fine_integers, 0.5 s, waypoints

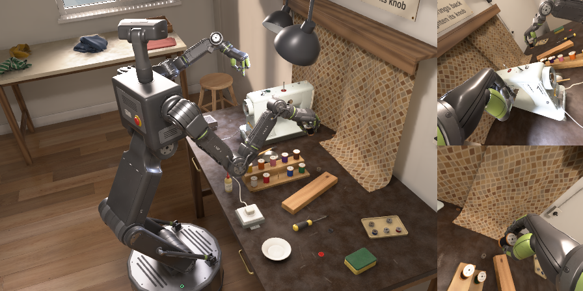R 566 -401 241, 30 -11 -95, 82 -48 31, 19, tips 15 29 124, 24 63 125, 6 63 125, -10 43 56, -22 42 51. L 603 71 341, 8 -30 -95, -30 90 -31, 0, tips 21 -44 81, 18 -46 124, 6 -43 74, -10 -40 66, -22 -38 60. Base. Camera -643 -1346 1214, 49 66 -57, 77 -63 -6
56574,-40148,24072,24870,14461,2987,1879,1486,2921,12423,2406,6302,12539,619,6299,12513,-1016,4327,5588,-2188,4151,5113,60315,7085,34055,-4891,30338,-4891,0,2119,-4388,8052,1778,-4637,12407,608,-4337,7404,-1011,-4041,6589,-2232,-3837,6009,0,0,0

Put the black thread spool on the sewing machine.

65947,-25243,31951,24381,16370,2816,375,1616,4604,11927,2226,5349,12238,586,5430,12140,-1029,4356,5563,-2118,4063,5195,60296,7136,34056,-4893,30338,-4899,0,2115,-4402,8061,1757,-4750,12423,623,-4391,7423,-1013,-4041,6579,-2229,-3837,6000,-1,-8,1
